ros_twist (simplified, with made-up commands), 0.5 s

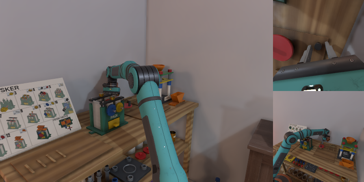R 843 -338 31, -12 21 -97, 87 50 0, 44. Base. Camera -149 453 464, 66 -70 -26, -73 -69 0

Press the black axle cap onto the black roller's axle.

twist: {linear: {x: -0.001, y: -0.001, z: -0.002}, angular: {x: 0.00, y: 0.00, z: 0.00}}
gripper: {position: 0.004}
cmd_vel: {linear: {x: 0.000, y: 0.000}, angular: {z: 0.000}}
